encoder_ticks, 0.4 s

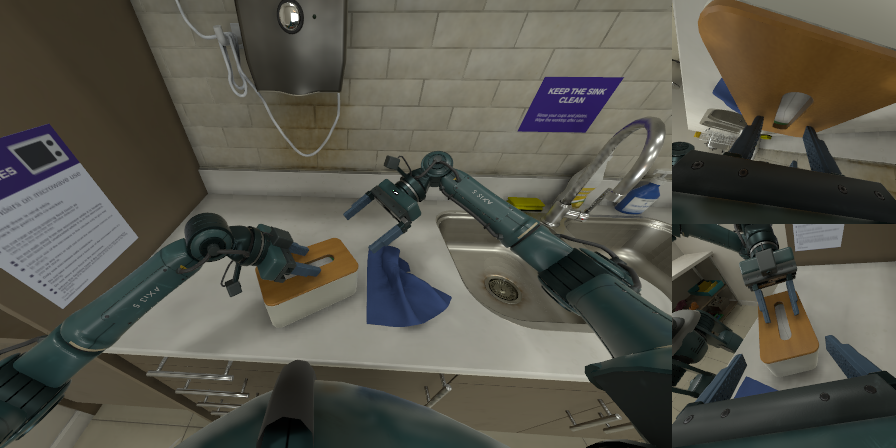R joints 55 40 -46 83 -63 87 -71, 478 -125 161, -23 82 -53, 96 27 0, 110. L joints 44 33 -50 115 -115 66 171, 445 -1 115, 25 -70 -67, 94 33 0, 56. Torso joints 458. Base. Head -9 40. Camera 113 -13 495, 76 -11 -64, -15 -99 0
2679,2508,1525,2991,1331,3038,1244,110,2547,2418,1481,3354,740,2799,3995,56,458,0,0,2048,1950,2504

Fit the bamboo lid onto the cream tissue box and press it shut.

2700,2517,1534,3005,1344,3050,1272,110,2565,2412,1504,3372,750,2840,4014,56,458,0,0,2048,1952,2504
